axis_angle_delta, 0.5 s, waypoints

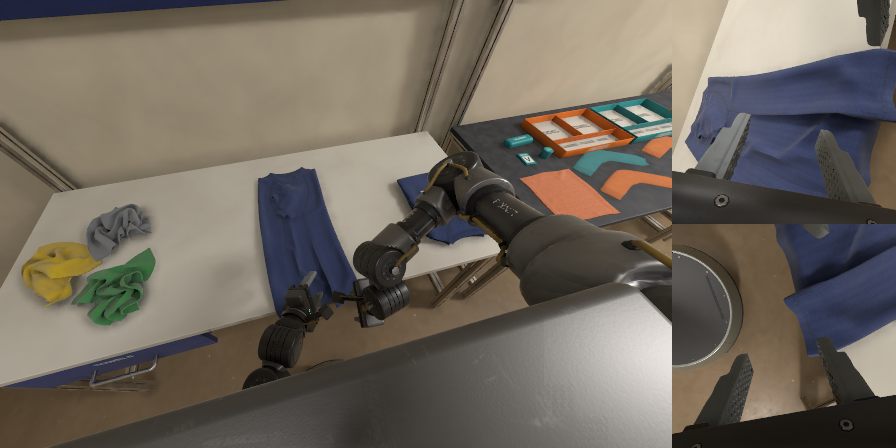R 311 -126 915, 25 16 -95, 97 -7 24, 59. L 387 -25 942, 73 -45 -51, -61 -10 -79, 60. Base. Head -14 54. Camera 121 -18 1603, 57 -14 -81, -25 -97 0

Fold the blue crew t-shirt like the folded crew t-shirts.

right position: -0.8 0.5 -0.3; rotation: 0.40 0.90 0.16 1.5
left position: -6.7 12.8 -4.7; rotation: 0.68 -0.42 0.61 20.5
